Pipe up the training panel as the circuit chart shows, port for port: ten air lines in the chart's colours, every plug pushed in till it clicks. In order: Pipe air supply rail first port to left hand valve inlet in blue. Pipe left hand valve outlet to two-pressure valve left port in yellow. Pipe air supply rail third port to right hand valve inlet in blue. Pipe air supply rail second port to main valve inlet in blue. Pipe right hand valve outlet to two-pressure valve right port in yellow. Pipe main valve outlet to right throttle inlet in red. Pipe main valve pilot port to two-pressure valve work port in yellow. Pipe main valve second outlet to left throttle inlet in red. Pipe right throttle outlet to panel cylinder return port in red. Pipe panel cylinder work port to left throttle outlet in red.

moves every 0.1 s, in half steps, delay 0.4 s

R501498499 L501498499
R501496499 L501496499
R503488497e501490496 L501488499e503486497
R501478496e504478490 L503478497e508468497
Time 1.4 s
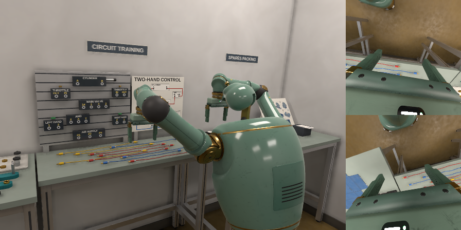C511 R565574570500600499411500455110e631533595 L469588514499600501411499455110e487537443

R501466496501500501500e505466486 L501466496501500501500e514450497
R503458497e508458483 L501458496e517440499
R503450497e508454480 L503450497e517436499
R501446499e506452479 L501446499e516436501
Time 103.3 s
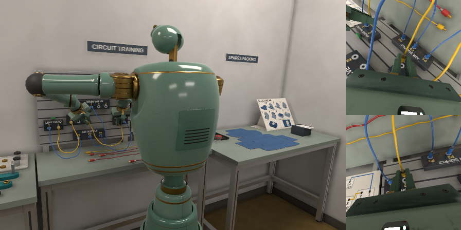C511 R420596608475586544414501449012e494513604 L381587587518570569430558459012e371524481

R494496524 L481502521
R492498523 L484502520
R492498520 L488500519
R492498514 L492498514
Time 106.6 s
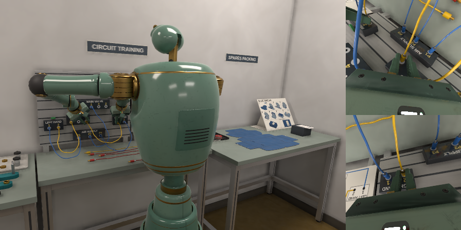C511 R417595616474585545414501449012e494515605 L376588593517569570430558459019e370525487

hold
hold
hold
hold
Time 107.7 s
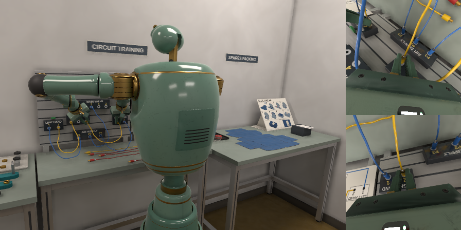C511 R417595616474585545414501448012e494515605 L376588593517569570429558459012e370525486

L483498525494496497500
hold
L487500518503498503500
L489500515506498505500
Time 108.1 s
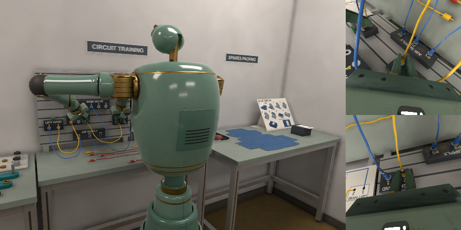C511 R417595616473585545414501448012e494515605 L376588593518569570429558461013e370526487

L491500513506498505500
hold
hold
L495500506
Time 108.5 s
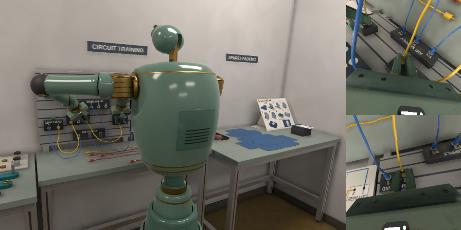C511 R417595616473585545414501448012e494515605 L375588595519571568430558459012e370526490

L500500500
hold
R501502501500500500514 L500500500501498501514
hold
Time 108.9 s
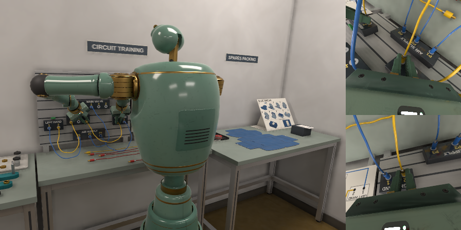C511 R417595616473585545414501448012e494515605 L375588595519570569429558460012e370526490

hold
hold
R503496497 L501496496
R505490491500502500500e503496503 L501490487500498500500
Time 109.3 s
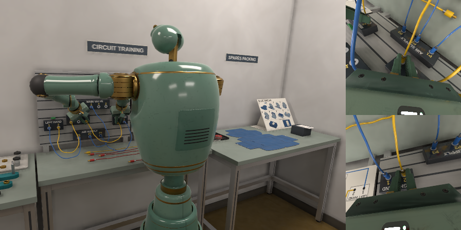C511 R417595616474585545414501448026e494515605 L375588595517570570429558459024e370526489

R511480485e504488504 L498480476499496499500e500484476
R525468482500508500500 L489464459494486500500e504476457
R535460483500514500500 L478450447489476503500
R536460490500516500500 L470444447486470503500
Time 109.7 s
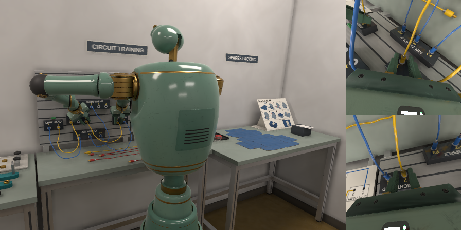C511 R417595616474585545414501448026e494515605 L375588595517569570429558459026e370526488

R535466500500518500500 L464446453485466505500
R532474510500520500500 L462452462483464503500
R529476513499520499500 L462454465483462503500
R529478513499520499500 L465454467483462503500
